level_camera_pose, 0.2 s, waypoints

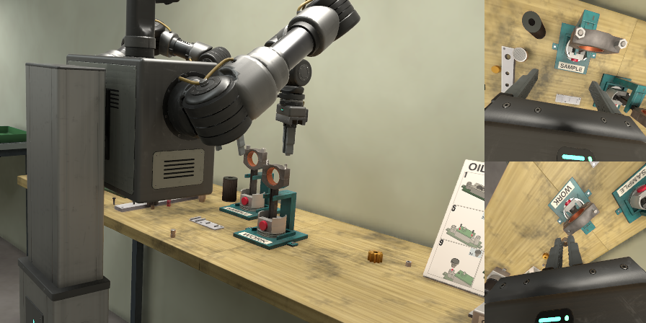R 138 219 1425, 0 100 -1, -25 1 97, 12. L -24 269 1689, 20 97 17, 70 -2 -72, 99. Base. Camera 1343, 1 18 98, 100 -6 0
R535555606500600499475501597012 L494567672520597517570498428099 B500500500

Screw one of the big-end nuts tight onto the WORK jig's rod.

R534557608500600500475500597000
